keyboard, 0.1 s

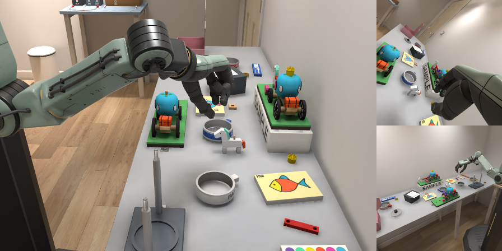R 61 344 709, 35 93 15, 49 -31 81, 26, tips 19 34 149, 30 79 150, 8 79 150, -13 48 79. Base. Camera 558, 0 49 87, 100 0 0

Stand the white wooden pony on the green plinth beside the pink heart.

> f6 x1
